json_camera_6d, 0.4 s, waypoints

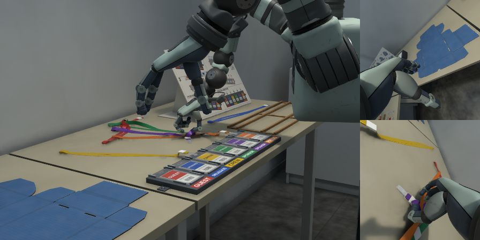R 27 43 1519, 2 97 24, -99 6 -14, 15, tips 14 20 90, 14 59 92, 6 37 63, -8 34 55. L -7 -20 732, 2 97 24, 98 3 -20, 81, tips 13 10 103, 18 -89 104, 3 -90 105, -11 -90 102. Base. Camera 427, -2 -97 -24
{"right": {"position": [0.027, 0.043, 1.519], "rotation": [0.148, 0.235, -0.961, -0.989, 0.056, -0.138], "gripper": 0.015, "thumb": [0.014, 0.020, 0.090], "index": [0.014, 0.059, 0.092], "middle": [0.006, 0.037, 0.063], "ring": [-0.008, 0.034, 0.055]}, "left": {"position": [-0.007, -0.020, 0.732], "rotation": [0.200, -0.241, 0.950, 0.979, 0.028, -0.200], "gripper": 0.081, "thumb": [0.013, 0.010, 0.103], "index": [0.018, -0.089, 0.104], "middle": [0.003, -0.090, 0.105], "ring": [-0.011, -0.090, 0.102]}, "base": [0.000, 0.000, 0.000]}

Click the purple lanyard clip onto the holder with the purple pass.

{"right": {"position": [0.026, 0.062, 1.523], "rotation": [0.148, 0.229, -0.962, -0.989, 0.064, -0.137], "gripper": 0.015, "thumb": [0.014, 0.020, 0.091], "index": [0.014, 0.059, 0.092], "middle": [0.006, 0.037, 0.063], "ring": [-0.008, 0.034, 0.055]}, "left": {"position": [-0.007, -0.020, 0.732], "rotation": [0.200, -0.241, 0.950, 0.979, 0.026, -0.200], "gripper": 0.081, "thumb": [0.013, 0.010, 0.103], "index": [0.018, -0.089, 0.104], "middle": [0.003, -0.090, 0.105], "ring": [-0.011, -0.090, 0.102]}, "base": [0.000, 0.000, 0.000]}
